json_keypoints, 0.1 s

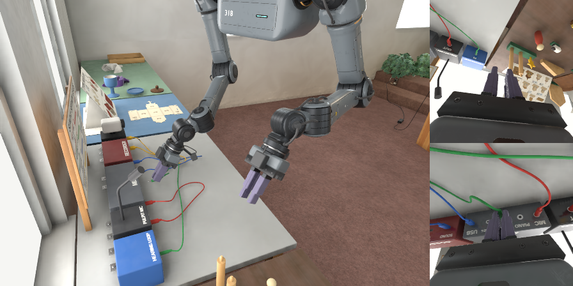R 380 -136 75, 50 -19 -85, 36 93 0, 8. L 372 285 237, 57 -5 -82, 9 100 0, 19. Base. Camera 825 613 699, -62 -62 -49, -72 70 2
{"right": {"points": [320.9, -112.6, 176.6, 375.5, -148.6, 75.0, 385.5, -122.4, 75.0]}, "left": {"points": [303.3, 291.0, 335.5, 373.3, 304.4, 237.0, 370.0, 265.8, 237.1]}, "base": [0.0, 0.0, 0.000]}

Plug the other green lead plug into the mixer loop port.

{"right": {"points": [336.1, -118.6, 163.5, 391.8, -151.2, 61.8, 399.1, -132.6, 61.8]}, "left": {"points": [303.2, 290.8, 335.5, 373.1, 304.1, 236.9, 369.8, 265.5, 236.9]}, "base": [-0.1, -0.2, 0.000]}
